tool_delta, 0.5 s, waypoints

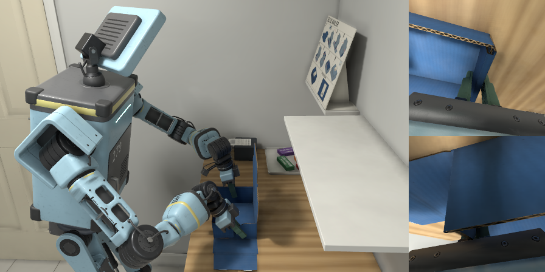R 99 839 1045, 60 80 -3, 6 0 100, 2. L 86 818 1271, 26 97 -1, 6 0 100, 18. Base. Camera 865, -2 41 91, 100 4 0

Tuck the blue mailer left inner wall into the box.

R504498505500499500498 L501500501500500500482 B500500500
